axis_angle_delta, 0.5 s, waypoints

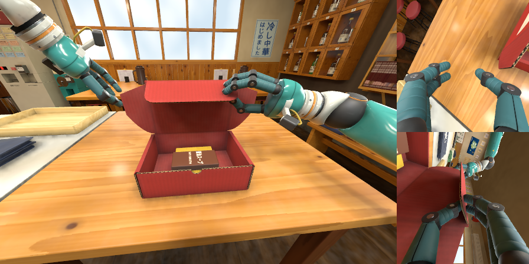R 494 -131 202, 35 93 12, -39 2 92, 0, tips 0 -5 144, 12 8 146, -12 11 147. L 602 161 178, 48 -35 -80, -86 -37 -35, 46, tips 0 32 145, 12 -31 147, -12 -31 146. Base. Head -9 29. Camera 197 -13 265, 87 -13 -48, -15 -99 0

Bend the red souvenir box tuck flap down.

right position: -0.1 0.0 0.3; rotation: -0.94 -0.27 -0.20 0.7; gripper: 0.2; thumb: 0.0 -0.4 0.0; index: 0.0 0.4 0.0; middle: 0.0 0.3 0.0
left position: 0.1 0.0 0.0; gripper: 4.5; thumb: 0.0 0.0 0.0; index: 0.0 0.0 0.0; middle: 0.0 0.0 0.0
base: 0.0 0.0 0.0
